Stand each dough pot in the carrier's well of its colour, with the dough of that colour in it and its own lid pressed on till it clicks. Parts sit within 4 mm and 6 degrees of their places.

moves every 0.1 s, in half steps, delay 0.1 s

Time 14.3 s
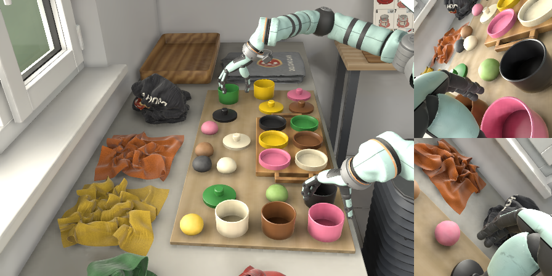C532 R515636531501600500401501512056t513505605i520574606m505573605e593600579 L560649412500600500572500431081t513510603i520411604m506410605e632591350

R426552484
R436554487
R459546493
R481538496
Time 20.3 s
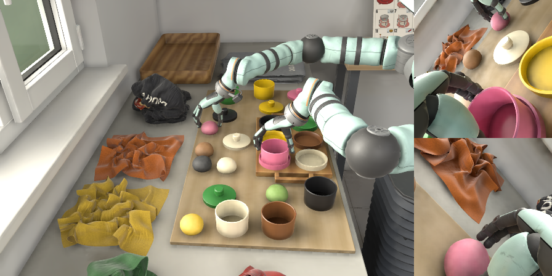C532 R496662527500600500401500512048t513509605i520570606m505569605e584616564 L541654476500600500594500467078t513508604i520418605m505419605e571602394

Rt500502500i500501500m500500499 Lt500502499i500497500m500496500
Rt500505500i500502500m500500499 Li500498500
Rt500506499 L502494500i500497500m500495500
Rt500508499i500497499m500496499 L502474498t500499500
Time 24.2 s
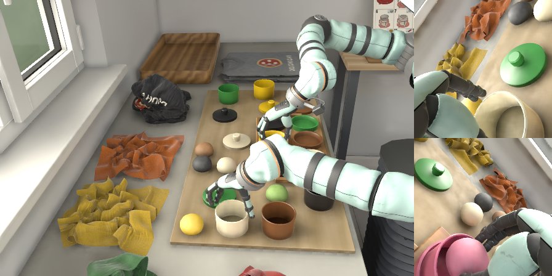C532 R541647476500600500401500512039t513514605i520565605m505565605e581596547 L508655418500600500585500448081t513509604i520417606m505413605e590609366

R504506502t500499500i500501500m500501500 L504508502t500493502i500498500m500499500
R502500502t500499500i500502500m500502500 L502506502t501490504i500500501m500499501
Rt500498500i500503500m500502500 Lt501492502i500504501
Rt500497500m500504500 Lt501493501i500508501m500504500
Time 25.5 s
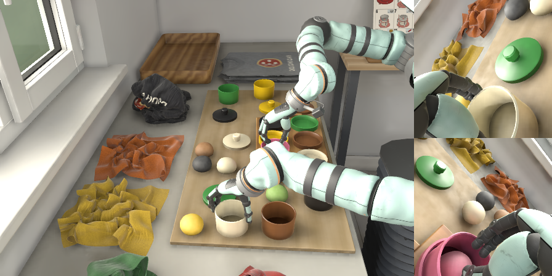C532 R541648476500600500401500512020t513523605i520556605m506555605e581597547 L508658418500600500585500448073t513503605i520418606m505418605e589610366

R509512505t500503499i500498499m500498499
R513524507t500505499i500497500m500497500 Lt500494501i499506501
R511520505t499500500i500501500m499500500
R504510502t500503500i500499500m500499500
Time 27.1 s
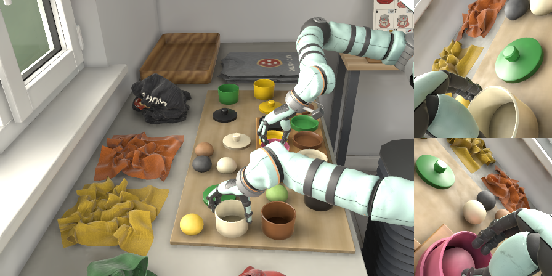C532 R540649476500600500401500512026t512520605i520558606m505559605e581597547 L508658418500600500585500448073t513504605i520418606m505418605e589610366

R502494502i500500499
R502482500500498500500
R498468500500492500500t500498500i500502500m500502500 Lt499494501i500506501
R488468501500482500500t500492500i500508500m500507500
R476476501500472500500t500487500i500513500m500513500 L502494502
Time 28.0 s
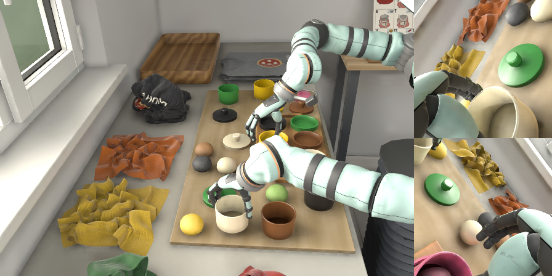C532 R533643476500600500401500486052t513507605i520572605m505572605e581601550 L508653419500600500584500445073t512504605i520418606m505418605e590608366

R464500502500466502500 L547418543500518500500
R464502502498468502500 L559430556500520498500
R464504500498468500500 L568444565500520498500
R464506500500466500500 L572456568500520500500
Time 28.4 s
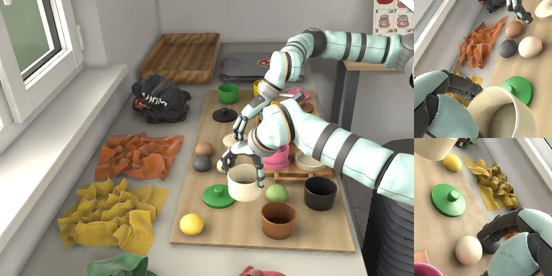C532 R524643475500600500408500461056t513505605i520574605m505573605e580607551 L517636427499600500575500434073t512504605i520418606m505418605e591602365

R464508500500466502500 L575466570500520500500t501494501
R466508500498466502500 L577476574502520498500e493482511
R466510500500466502500 L579486575502520498500
R468514500500468502500 L579494575500520498500t501492501i499508501m500504500
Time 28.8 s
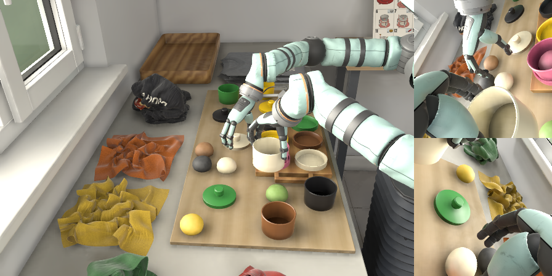C532 R515645475501600500421500439056t513505605i520574605m505574605e579613547 L533629442499600500565500424073t512504605i520418606m505418605e591598366

R472518499500468502500 L579502575500520500500
R476520501500470502500 L579510575502520500500
R486520502500478502500 L577522574502520498500
R498518500500486502500 L575534570500520498500
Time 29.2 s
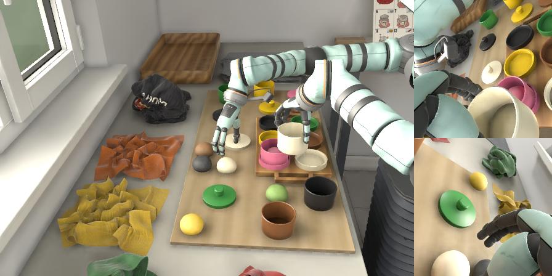C532 R508650475501600500438500421056t513505605i520574605m505574605e579616538 L550630458499600500553500415072t513504604i520419606m505419605e588596370

R502510502 L563550561500520500500
R502500502500498500500 L552562548502518500500
L533558528502514498500
R504496502 L516546512500510498500
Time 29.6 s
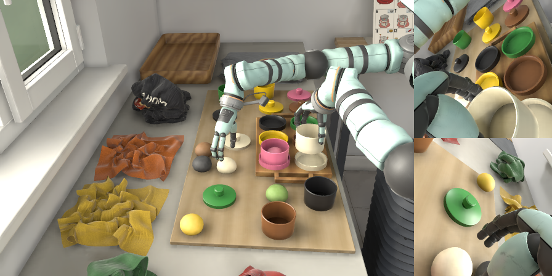C532 R507653475500600500444500417056t513505605i520574605m505574605e579618535 L564641472499600500540500408072t513504604i520419606m505419605e581601377

L507524505
L502504502
hold
hold
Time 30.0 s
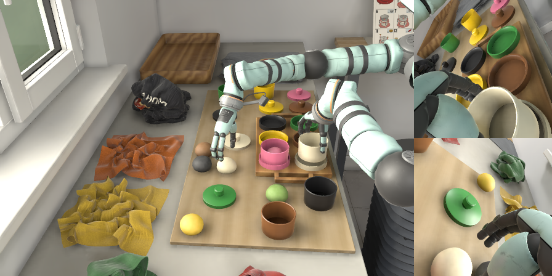C532 R507653474500600500444500417056t513505605i520574605m505574605e579618535 L566647473500600500536500407072t513504604i520419606m505419605e579605378

hold
R504514502 L502508502
R504532502 L500520504t500493501i500505500m500502500
R504536502 L500524504t500498500i500502500m500501500
R504532502t500502500i500498500m500497500 L502520502t500501500i500499500m500499500
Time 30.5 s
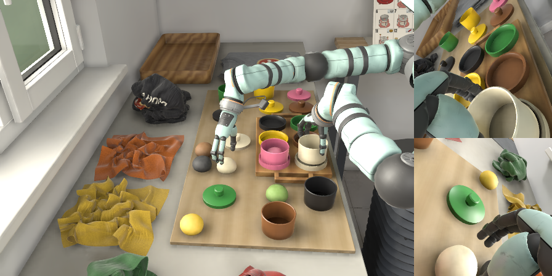C532 R507657474500600500444500417056t513505605i520574605m505574605e579620536 L566650473500600500536500407072t513504604i520419606m505419605e579607378

R504520502t500508500i500492500m500492500 L504512500t500501500i500498500m500498500
R504506502t500511500i500489500m500488500 L502504502t500502500m500498500
Rt500511500i500489500m500490500 Lt500502500i500498500m500497500
Rt500498500i500501500m500498500 L502498502t500504499i500496500m500494500
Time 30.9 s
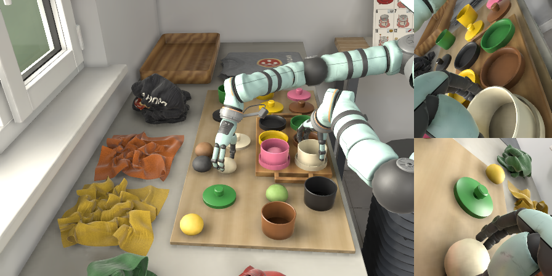C532 R507662474500600500444500417045t513510605i520568606m505567606e579623536 L565654473500600500536500407076t513507604i520417605m505418605e579609378

Rt500503499i500500499m500499499
Rt500507499i500498499m500498499 L502494500t500501500i500497500
L502474498
Rt500508499i500496500m500496499 L501454490i500499500m500499500
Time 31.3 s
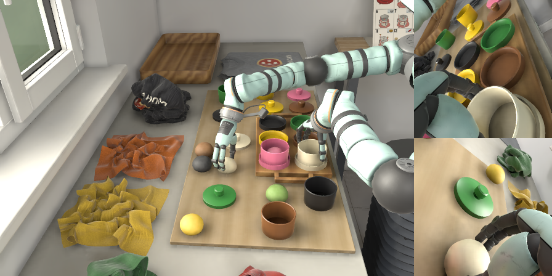C532 R507662474500600500444500417043t513510604i520567605m505566605e579623536 L565653473500600500536500407081t512510603i520413605m505412605e579609378

L499452458t500501500i500497499m500498500
R504494502i499496500m500495499 L497460424
R506476499500504500500 L495472404
R510452499500512500500i499495500 L494488398
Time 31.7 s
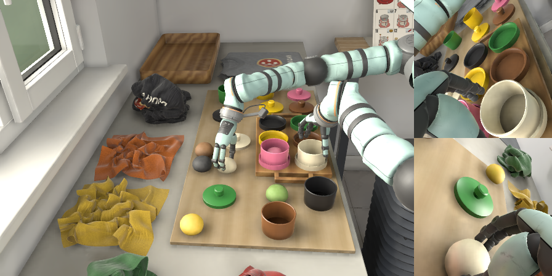C532 R507662475500600500444500417041t513512604i520566605m505565605e579623536 L565645464500600500536500407081t512511603i520412605m505411605e586603370

R526430501500520502500e498464534 L494500400
R545420503500528500500e502454550 L495510408
R565426505500532500500 L498522434
R581436501500534500500 L500528464
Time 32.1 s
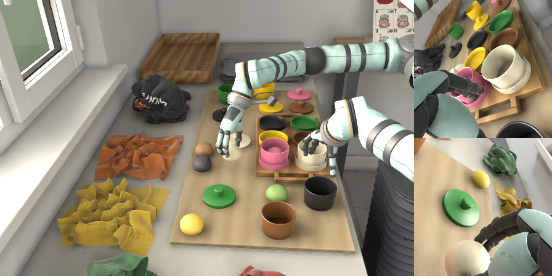C532 R512649474500600500432500427040t513512604i520565606m505564605e579616543 L563645442500600500536500407081t512511603i520411604m505410605e605600356

R589450500500534498500 L500518486
R593460501500534498500
R597468501500534498500 L502498500
R600474498500534498500
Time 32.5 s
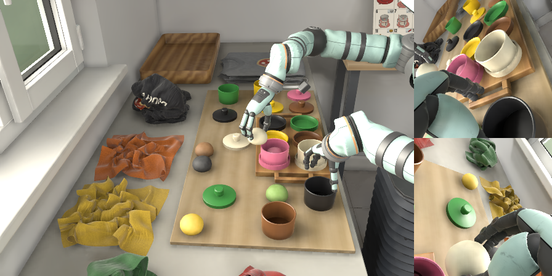C532 R531638474499600500415500447040t513512604i520564606m505564605e581605554 L563649437500600500536500407081t512511603i520411604m505410605e610599354

R602484498500534498500
R602494498500534498500t501508499m500496499
R597506499500534498500
R587518500502532500500
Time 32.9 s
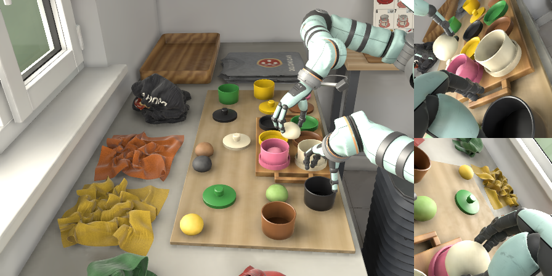C532 R553635473500600499404499471039t513512604i520564606m505564605e584592555 L563649437500600500536500407081t512511603i520411604m505410605e610599354

R561528501502524498500
R532530500500516498500
R512518501
R504504502
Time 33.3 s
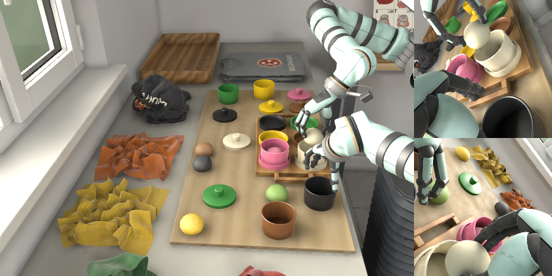C532 R566641473500600500401500489039t513513604i520564606m505564605e585585550 L563649437500600500536500407081t512511603i520411604m505410605e609599354

hold
hold
R502510502 L502514504
R500526502 L502532504t500496501i500502501m500503500
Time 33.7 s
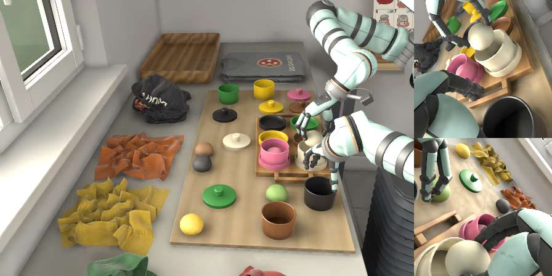C532 R566642473500600500401500490038t513513604i520564606m505564605e585585550 L563649437500600500536500407081t512511603i520411604m505410605e609599354

R500532502t499507499i500496499 L502536504t500490502i500508501m500508500
R500528502t499505500i500497500m500497500 L502530502t500488501i500512501m500512500
R502516502t500502500i500499500m500499500 L502518502t501495501i500505501m500499500
R504506502t501500500i500501500m500501500 L502506502t501496502i500500501m500499500
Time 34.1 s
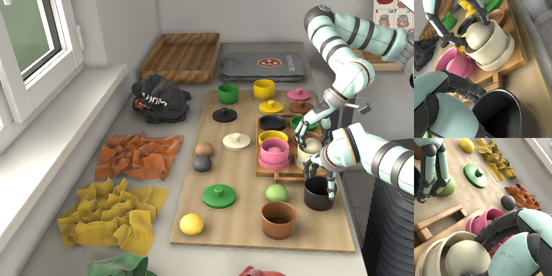C532 R565649473500600500401500490038t513513604i520564605m505564605e584589549 L563657437500600500536500407076t512506604i520418605m505417605e608602354

Rt501499500i500502500m500502500 L502504500t501490504i499501501m500499500
Rt500498500i500503500m500502500 Lm500503500
Rt500497500i500504500m500504500 Li499505501m500503500
Rt499504500i500496500m500497500 Li500506501m500503500
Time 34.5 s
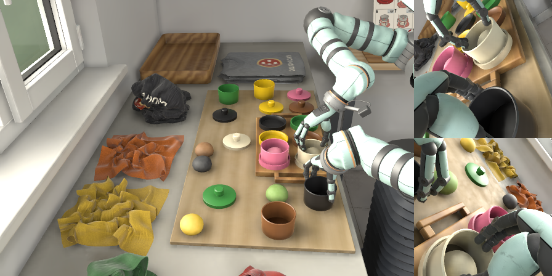C532 R566650473500600500401500490041t513512604i520566606m505565605e583590549 L563657437500600500536500407076t513504605i520416606m505416605e608603354

R502488502t499510500i500489500m500490500 Lt499493501
R502482500t499513500i500488500m500488500 L502500502
Rt500511500i500494500m500494500 Lt499492501i499504501
R502494502t500503500i500495499m500495499
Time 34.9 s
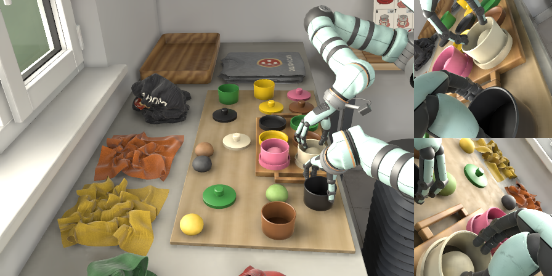C532 R566649473500600500401500490028t512518604i520558606m505558606e584589549 L563658437500600500536500407074t513504605i520417606m505417605e608603354

Rt500503500i500497500m500497500
Rt500499500m500499500
Rt501505499i500497499m500498499
R502498502t500502500i500499500m500499500
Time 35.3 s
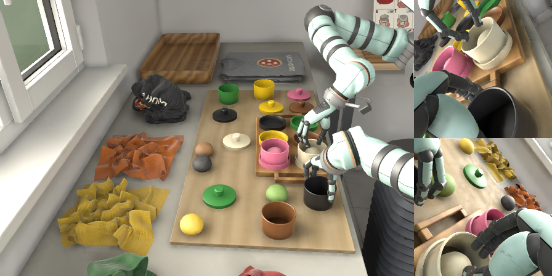C532 R566648473500600500401500490018t513523604i520554606m505554605e584589549 L563658437500600500536500407074t512503605i520416606m505417605e608603354

R506510503t500503499i500498499m500498499
R513524507t500499501i500501501m500500501
R513522507t500501500i500499500m500499500
R506514503t500504499i500498499m500498499
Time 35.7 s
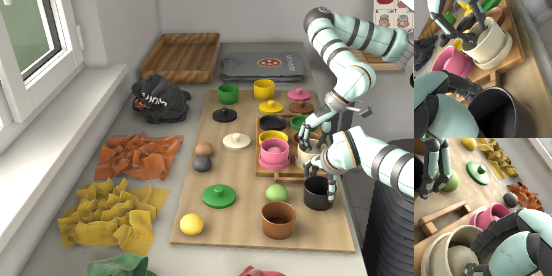C532 R567652474500600500401500490015t513525604i520553605m505553605e583590549 L563658437500600500536500407074t512503605i520416606m505417605e608603354

R498506500t500501500i500501500m500501500
R494502499t500499500i500501500m500501500
R492500497t500498501m500502502 Lt500492501i500507501m500504500
R492500497m500501501
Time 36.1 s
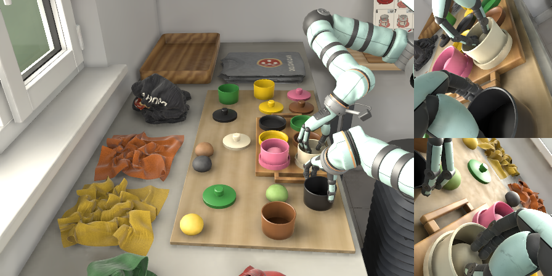C532 R566653474500600500401500490015t512526604i520553605m505553605e583592549 L563658437500600500536500407074t512503605i520416606m505417605e608603354

R494500499
R498498500t501499500i500502500m500501500
R500486500t501495500i500505500m500506500
R500470500m500507500
